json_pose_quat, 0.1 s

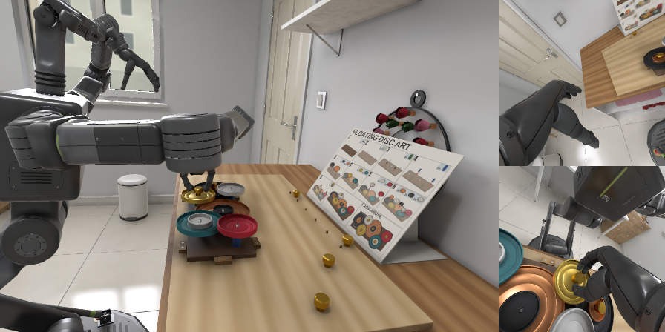R 383 -167 87, 0 1 -100, -86 51 1, 30, tips 15 24 124, 23 70 125, 7 69 125, -10 40 66, -21 39 59. L 281 249 348, 0 0 -100, -100 0 0, 96, tips 15 12 123, 21 -106 124, 4 -106 125, -13 -107 122, -28 -104 102. Base. Camera 158 -883 372, 46 84 -27, 89 -46 7
{"right": {"position": [0.383, -0.167, 0.087], "rotation": [0.003, -0.494, 0.870, 0.006], "gripper": 0.030, "thumb": [0.015, 0.024, 0.124], "index": [0.023, 0.070, 0.125], "middle": [0.007, 0.069, 0.125], "ring": [-0.010, 0.040, 0.066], "little": [-0.021, 0.039, 0.059]}, "left": {"position": [0.281, 0.249, 0.348], "rotation": [0.001, 0.707, -0.707, 0.002], "gripper": 0.096, "thumb": [0.015, 0.012, 0.123], "index": [0.021, -0.106, 0.124], "middle": [0.004, -0.106, 0.125], "ring": [-0.013, -0.107, 0.122], "little": [-0.028, -0.104, 0.102]}, "base": [0.000, 0.000, 0.000]}

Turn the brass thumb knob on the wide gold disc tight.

{"right": {"position": [0.384, -0.167, 0.087], "rotation": [0.002, -0.687, 0.726, 0.001], "little": [-0.021, 0.040, 0.059]}}
